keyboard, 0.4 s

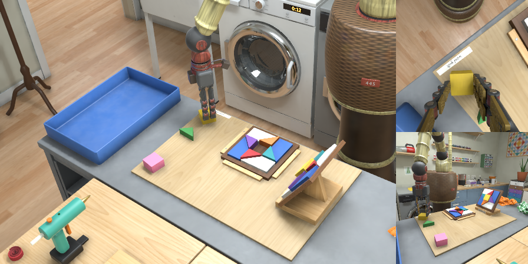R -88 1140 1466, 0 100 0, 28 0 -96, 49. Camera 1194, -7 64 76, 99 10 0

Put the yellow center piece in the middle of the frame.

> d12 r31 s15 q3 x6
